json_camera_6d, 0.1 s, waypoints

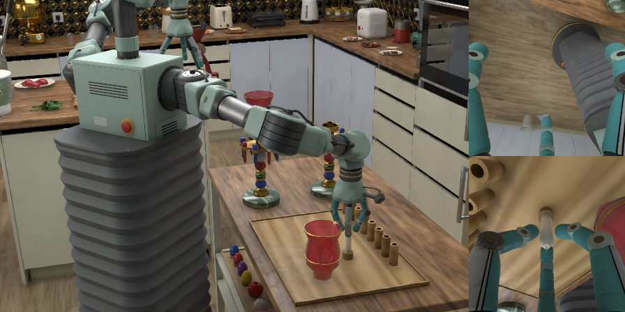R 312 198 1706, 3 94 35, -95 13 -27, 25, tips 0 -20 146, 18 10 147, -18 10 147. L -184 -332 2193, 4 94 34, 83 16 -53, 142, tips 0 82 147, 71 -41 147, -71 -41 147. Base. Camera 883, -4 -94 -34
{"right": {"position": [0.312, 0.198, 1.706], "rotation": [0.298, 0.322, -0.899, -0.954, 0.129, -0.270], "gripper": 0.025, "thumb": [0.000, -0.020, 0.146], "index": [0.018, 0.010, 0.147], "middle": [-0.018, 0.010, 0.147]}, "left": {"position": [-0.184, -0.332, 2.193], "rotation": [0.553, -0.304, 0.776, 0.832, 0.162, -0.530], "gripper": 0.142, "thumb": [0.000, 0.082, 0.147], "index": [0.071, -0.041, 0.147], "middle": [-0.071, -0.041, 0.147]}, "base": [0.000, 0.000, 0.000]}

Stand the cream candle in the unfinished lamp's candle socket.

{"right": {"position": [0.313, 0.222, 1.715], "rotation": [0.354, 0.308, -0.883, -0.935, 0.154, -0.320], "gripper": 0.025, "thumb": [0.000, -0.020, 0.147], "index": [0.017, 0.010, 0.147], "middle": [-0.016, 0.009, 0.146]}, "left": {"position": [-0.185, -0.332, 2.193], "rotation": [0.553, -0.304, 0.776, 0.832, 0.161, -0.530], "gripper": 0.142, "thumb": [0.000, 0.082, 0.147], "index": [0.071, -0.041, 0.147], "middle": [-0.071, -0.041, 0.147]}, "base": [0.000, 0.000, 0.000]}
